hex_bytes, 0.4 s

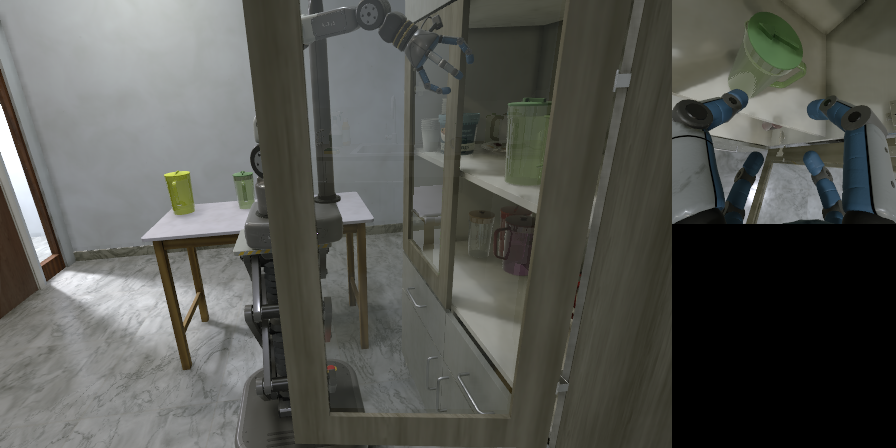R 269 -23 878, 77 60 -21, -28 3 -96, 69, tips 0 -48 123, 35 0 123, 0 35 123, -37 0 123. Camera 661, -2 34 94, 100 5 0

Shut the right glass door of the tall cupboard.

743B634C47A07C7883B998008B48017448008028007538028AE800802
